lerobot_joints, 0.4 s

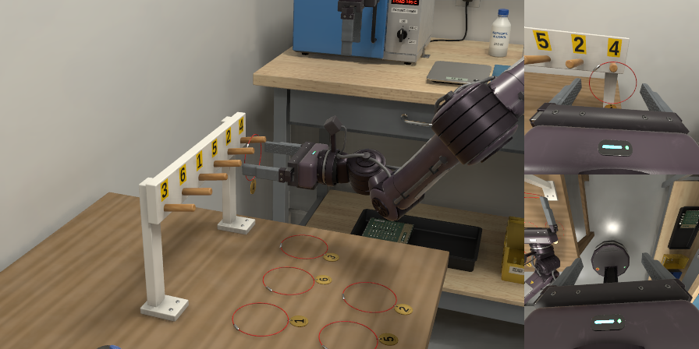R joints 129 14 -117 88 -75 38 159, 509 -60 336, 0 0 -100, 0 -100 0, 110. L joints 58 44 -114 90 62 -34 63, 636 186 159, 100 -9 -2, -9 -100 0, 110. Torso joints 773. Camera 307 1376 667, 24 -88 -40, -96 -27 0
{"right_j1.pos": 128.7, "right_j2.pos": 14.1, "right_j3.pos": -117.4, "right_j4.pos": 87.7, "right_j5.pos": -75.3, "right_j6.pos": 37.7, "right_j7.pos": 159.4, "right_grip.pos": 100, "left_j1.pos": 58.3, "left_j2.pos": 44.2, "left_j3.pos": -113.6, "left_j4.pos": 90.4, "left_j5.pos": 61.8, "left_j6.pos": -33.7, "left_j7.pos": 63.4, "left_grip.pos": 100, "t1.pos": 772.7}

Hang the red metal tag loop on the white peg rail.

{"right_j1.pos": 128.8, "right_j2.pos": 14.1, "right_j3.pos": -117.4, "right_j4.pos": 87.7, "right_j5.pos": -75.3, "right_j6.pos": 37.8, "right_j7.pos": 159.4, "right_grip.pos": 100, "left_j1.pos": 55.9, "left_j2.pos": 47.6, "left_j3.pos": -117.0, "left_j4.pos": 98.8, "left_j5.pos": 71.1, "left_j6.pos": -33.0, "left_j7.pos": 55.3, "left_grip.pos": 100, "t1.pos": 771.7}
